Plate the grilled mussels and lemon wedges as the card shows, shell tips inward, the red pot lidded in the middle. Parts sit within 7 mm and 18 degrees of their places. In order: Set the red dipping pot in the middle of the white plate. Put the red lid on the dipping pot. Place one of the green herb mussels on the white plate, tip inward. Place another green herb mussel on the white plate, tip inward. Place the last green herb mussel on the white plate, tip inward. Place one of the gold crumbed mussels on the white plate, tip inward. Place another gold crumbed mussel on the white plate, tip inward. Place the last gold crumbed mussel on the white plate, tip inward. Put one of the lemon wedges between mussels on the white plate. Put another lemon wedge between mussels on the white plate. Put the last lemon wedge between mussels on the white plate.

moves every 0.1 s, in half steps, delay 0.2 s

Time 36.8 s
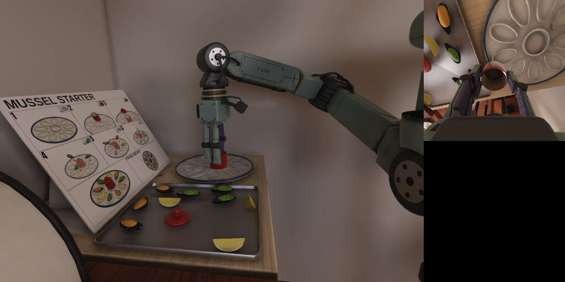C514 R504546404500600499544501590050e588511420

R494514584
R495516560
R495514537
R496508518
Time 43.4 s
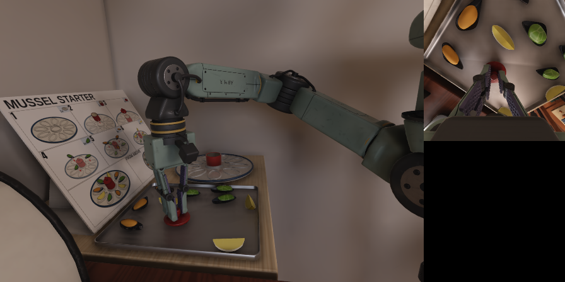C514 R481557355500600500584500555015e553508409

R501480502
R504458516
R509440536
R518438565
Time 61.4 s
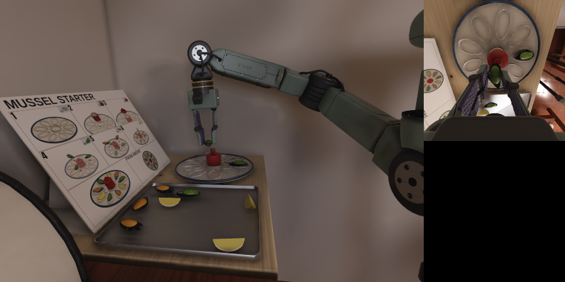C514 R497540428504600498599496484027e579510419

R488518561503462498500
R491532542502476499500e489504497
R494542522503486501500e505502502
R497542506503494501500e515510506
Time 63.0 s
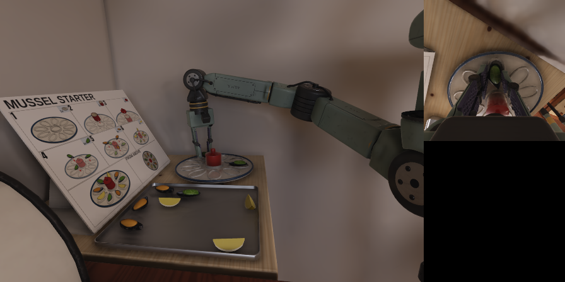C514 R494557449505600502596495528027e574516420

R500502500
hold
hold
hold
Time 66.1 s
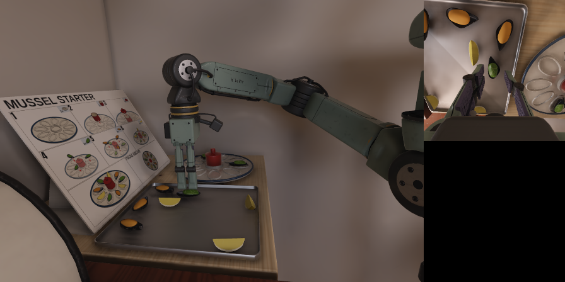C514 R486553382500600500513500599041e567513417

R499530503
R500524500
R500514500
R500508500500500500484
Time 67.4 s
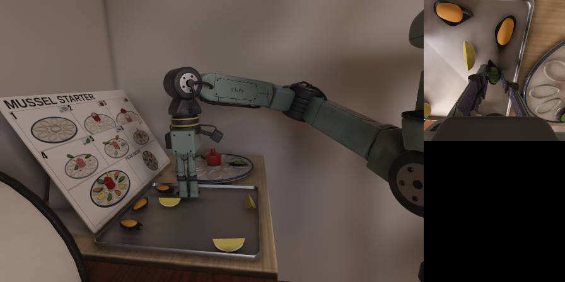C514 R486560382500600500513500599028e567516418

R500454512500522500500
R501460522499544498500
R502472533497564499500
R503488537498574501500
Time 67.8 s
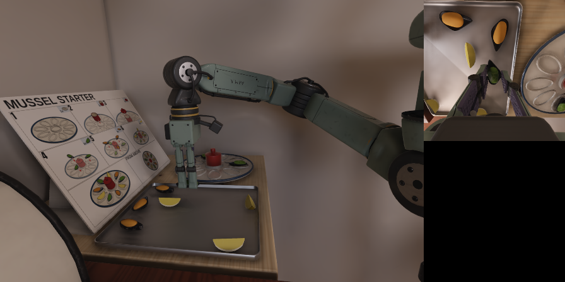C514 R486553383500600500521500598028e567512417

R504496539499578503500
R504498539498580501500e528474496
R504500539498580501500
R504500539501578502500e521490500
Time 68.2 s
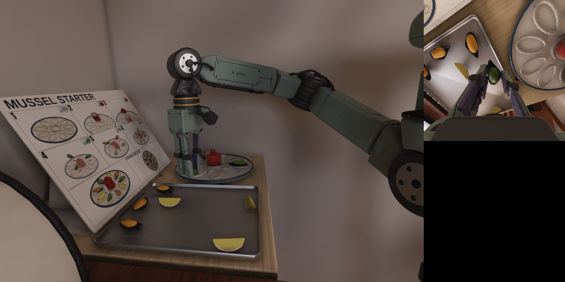C514 R486549391499600499568502573028e572508417

R504500539501578502500e514510508
R504500539499580503500e515506506
R504502539499580503500
R504500539501580502500e511502503
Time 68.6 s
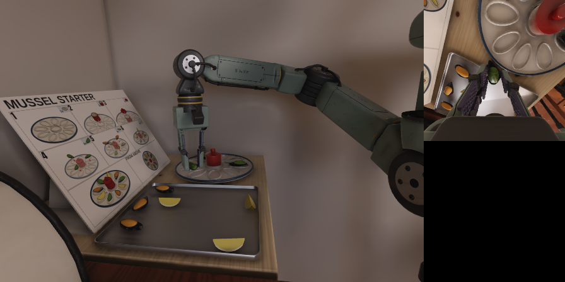C514 R487549400497600500598503521028e576505417

R503500537501576502500e506508506
R502508533501570502500e508502502
R502512529501558502500
R502512520501542502500
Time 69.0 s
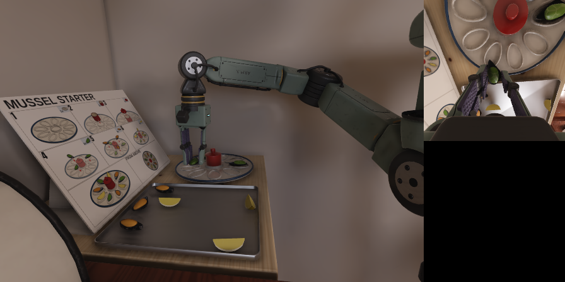C514 R488549409496600501592504462028e579506417

R501512513501528502500
R501508506502514499500
hold
R498500501500502500500
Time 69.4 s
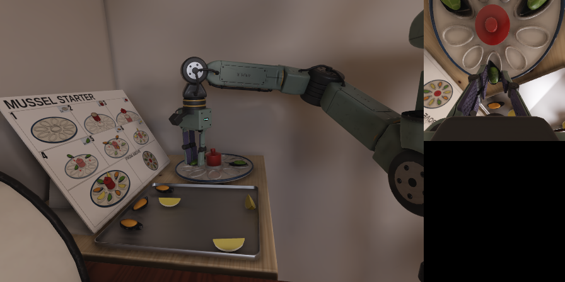C514 R488552413496600504574506433028e580505417

hold
R500500500
hold
R502502499
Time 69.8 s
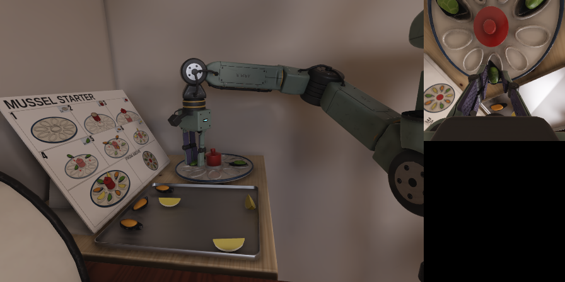C514 R488552414496600504572506431028e580505417

R502514499
R501526497
R501528497
R500522500
R500514500
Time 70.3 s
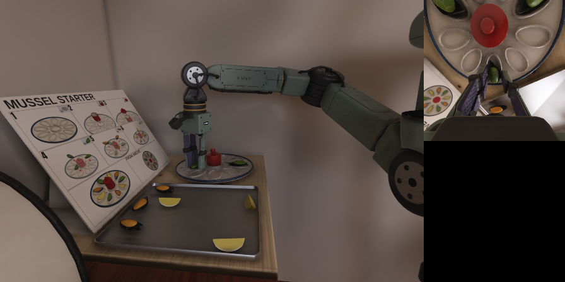C514 R489555413496600504572506431028e580506418

R500508500500500500510
hold
hold
hold
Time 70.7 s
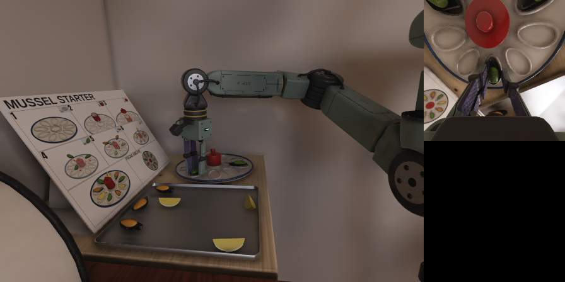C514 R489559413496600504572506431028e580507418

hold
R500492500
R498484497500502500500
R492472482500510500500e485492494
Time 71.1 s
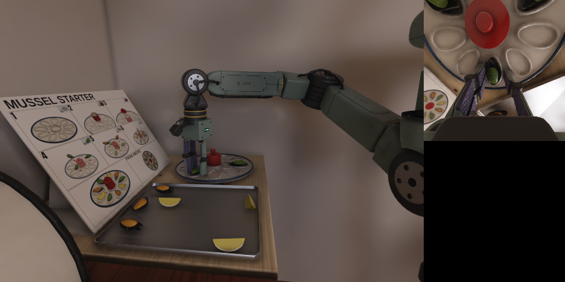C514 R489559413496600504572506431038e580508418

R483464461499524498504e469500494
R470468434497542499500e453490485
R458482409497556499500e441480476
R452492394499566498500e426494475
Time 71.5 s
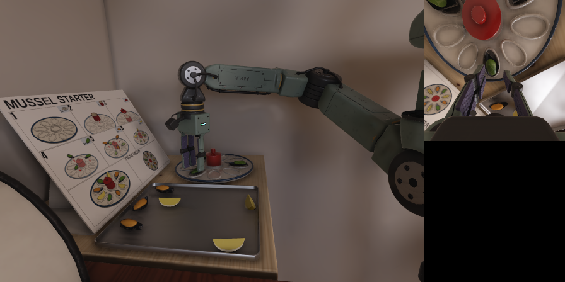C514 R487553409497600504566505425038e577507417

R449498389497570499500e422496470
R448500391497570499500e423496465
R451500392497570499500e422504463
R452500389497572502500e424500458
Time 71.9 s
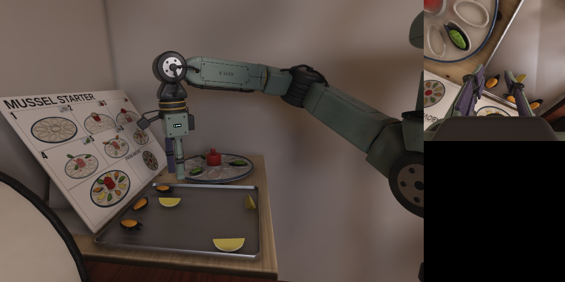C514 R477551387499600503524503403042e562504412

R452502398497568502500e430502457
R458504404497560502500e433512457
R464510419498552501500e446510461
R474512441498538501500
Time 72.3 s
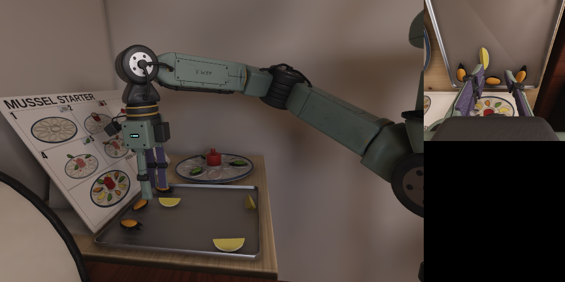C514 R466551364501600501472501404042e545504402

R484510463498524501500
R492508482499514503500
R496504493
hold
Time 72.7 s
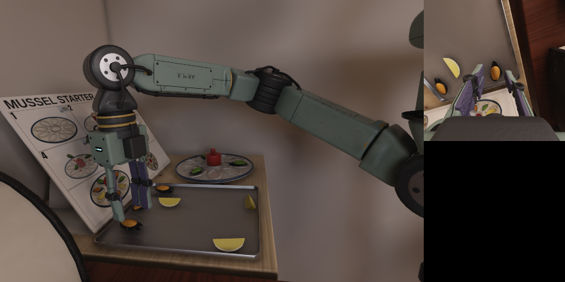C514 R460553350501600500445501416042e536505395

hold
hold
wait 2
R498500501499498498500
R498500501499494498500
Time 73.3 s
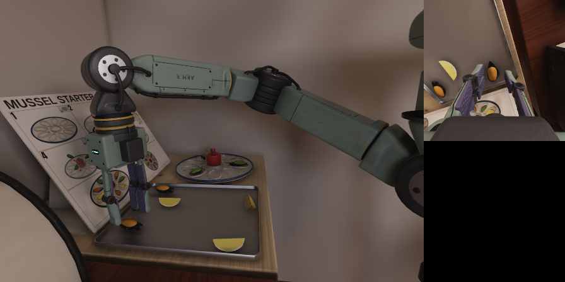C514 R459553349500600500443500418042e536505395

R499500503500488500500
R499500503500484500500
R497500504500484500500
R497502502500488500500
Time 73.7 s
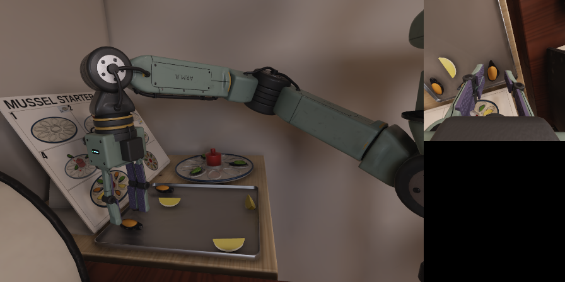C514 R459553350500600500449500414042e535506395

R498512501500492500500
R500522500
R500526500
R500526500
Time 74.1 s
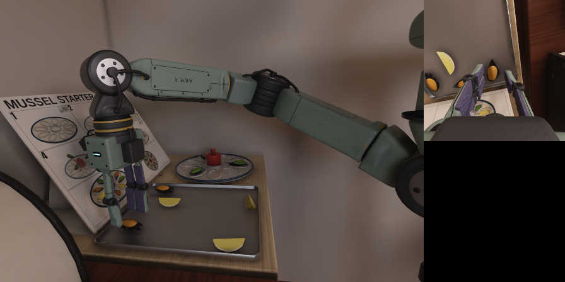C514 R458555350500600500456500410042e535507396

R500516500
R500506500500500500483
hold
hold
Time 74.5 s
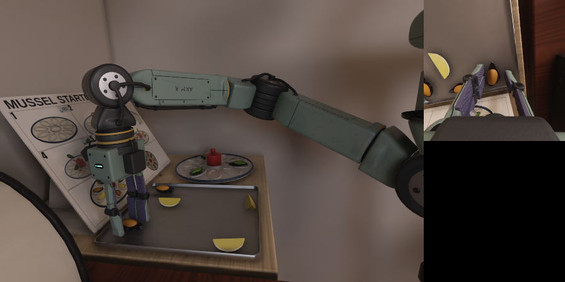C514 R458560350500600500456500410042e535509397

hold
hold
hold
hold
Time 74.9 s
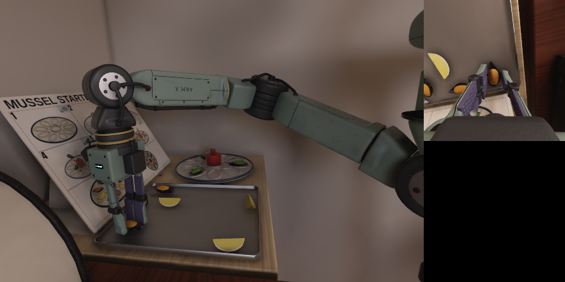C514 R458560350500600500456500410027e535509397

R501492502
R502482503
R505466513
R509456532500502500500
R517460564502504499500
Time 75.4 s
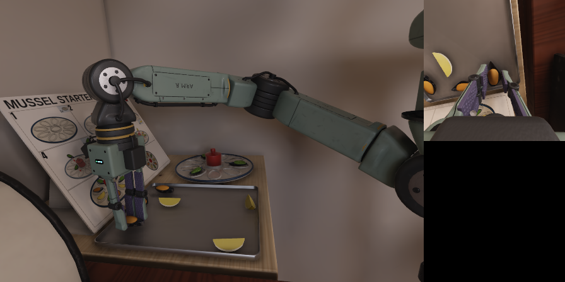C514 R459557351500600500456500410027e535508396

R525472589502504499500
R530486603502504499500
R532496610502504499500
R532500615502504499500
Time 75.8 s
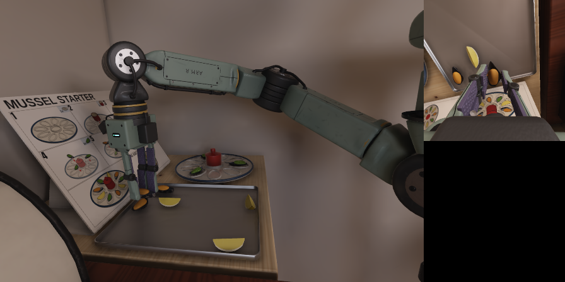C514 R463549366501600501454501411027e542505401

R531502613502504499500
R531502609503504498500
R532500610503506498500
R531500613502506499500
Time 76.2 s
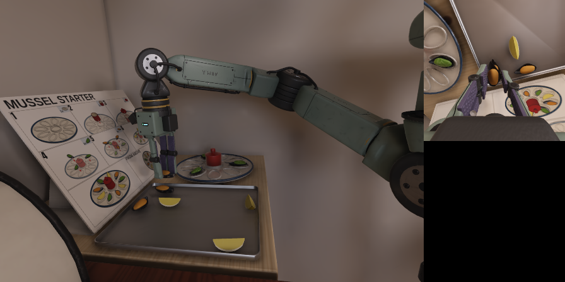C514 R470549390501600501451502413027e554506409

R531500613502504499500
R531500609503504498500
R531502609503506498500
R530508598
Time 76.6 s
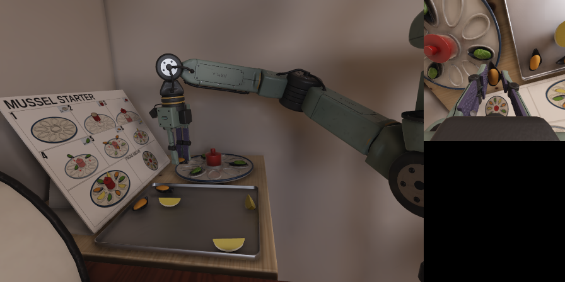C514 R477549415502600503448503415027e563508414

R523512583502504499500
R516512557
R511512535
R506508519
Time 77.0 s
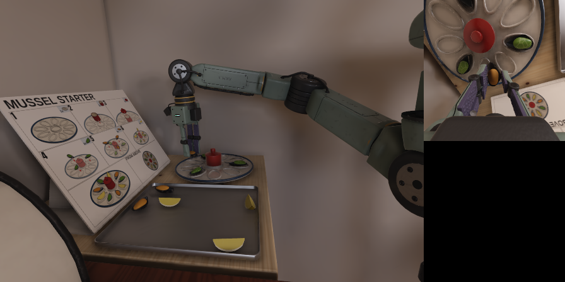C514 R483551435503600503445504417027e568510416

R502504508
R499502503502500499500
hold
hold
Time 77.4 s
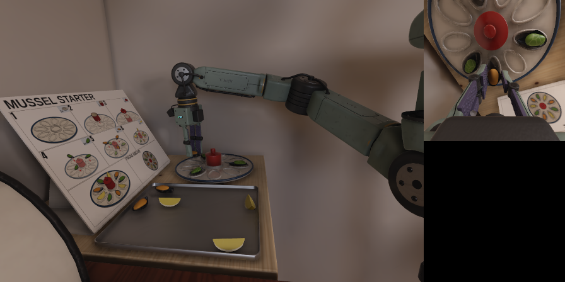C514 R485553439503600504445505417027e569511417

hold
R499512498501498502500
R497524499501496502500
R498528501
R498522501
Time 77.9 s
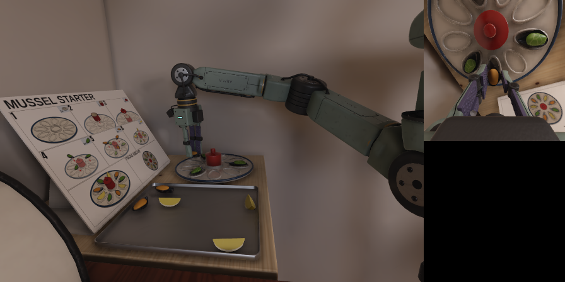C514 R484554439503600505446506416027e569511417

R500514500
R500506500500500500511
R500502500
hold
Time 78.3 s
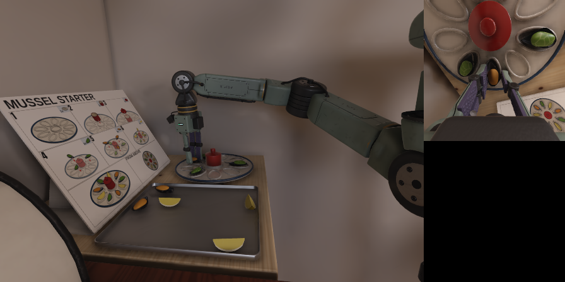C514 R484558439503600505447506416027e569513418

hold
hold
R500494500
R498484497500496500500
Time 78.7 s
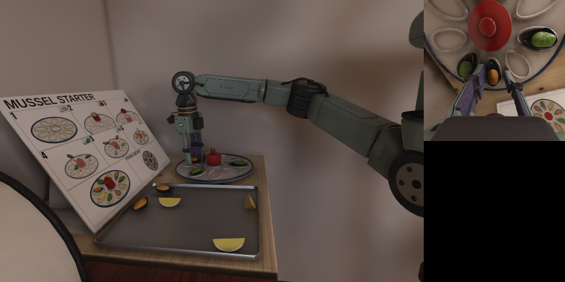C514 R484559439503600505447506416039e569513418

R494470481500486500500
R487464459500472500503
R473470428502448499500
R464482399502426499500
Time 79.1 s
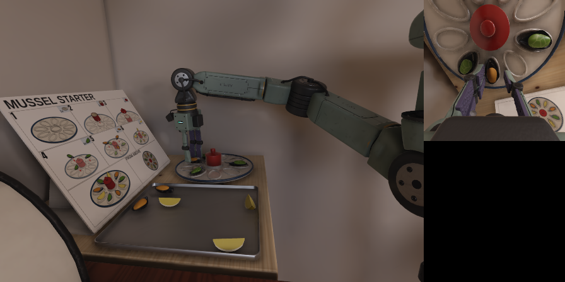C514 R483555437503600505450505413039e569512417

R461492385502416499500
R460498383502414499500
R458500379503412501500
R459500381501414502500
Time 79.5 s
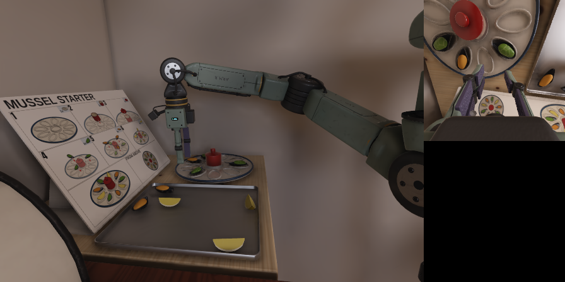C514 R476551417500600507499507400042e564510415

R459500381500414500500
R461502385500416500500
R463506397501422502500
R470510414501436502500
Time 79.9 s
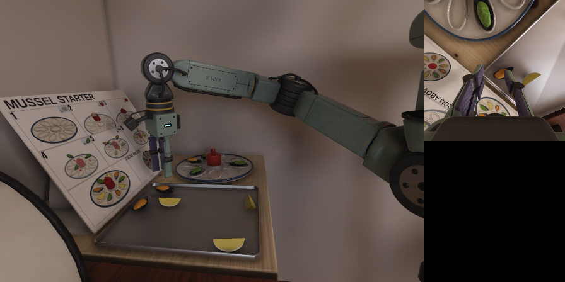C514 R467551391495600507560509421042e555511411

R478512437499452503500
R486510458498468501500
R492506482498484501500
R497504495
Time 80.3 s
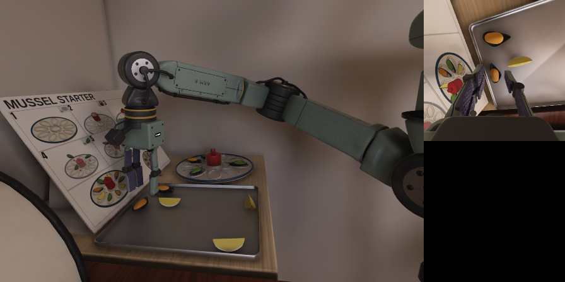C514 R460552372491599505591510459042e545513407

R499502498
R500500500500500500500
hold
hold
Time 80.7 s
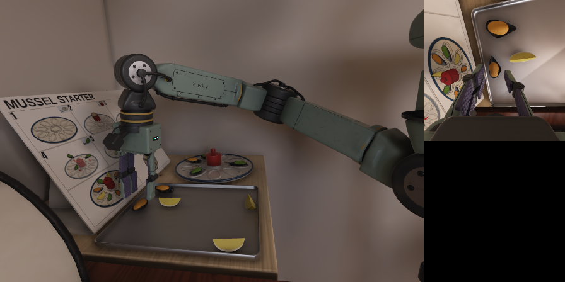C514 R459553369490599503593511466042e544514406

hold
R503512501
R503524501e499518507
R501528502
R500524500
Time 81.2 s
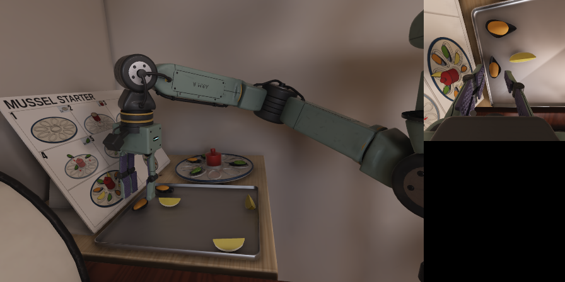C514 R459554369490599504594511466042e544514406

R500516500
hold
R500502500
R500500500500500500483
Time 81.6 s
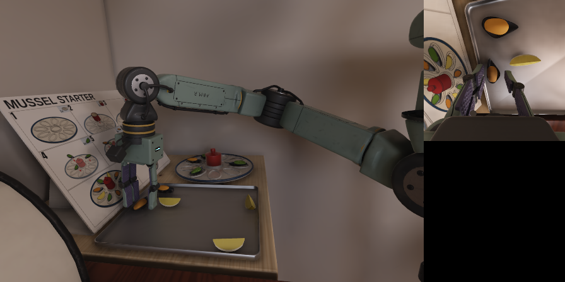C514 R460559369490599504594511466042e544518408

hold
hold
hold
hold
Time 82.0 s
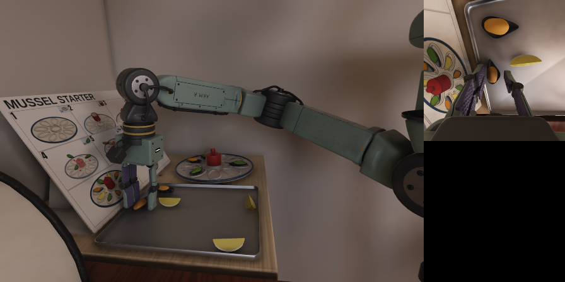C514 R460560369490599504594510466036e544518408

hold
hold
R500496500
R500490500
R502480499
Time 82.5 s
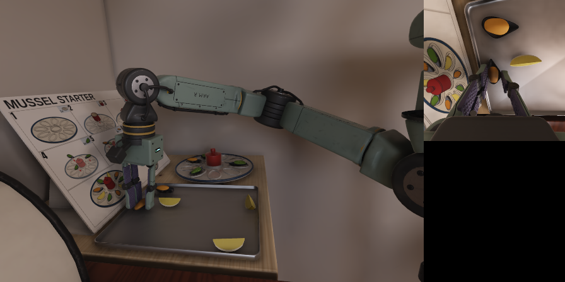C514 R460560369490599504594510466027e544518408

R502476499
R500478500
R500484500
R500492500
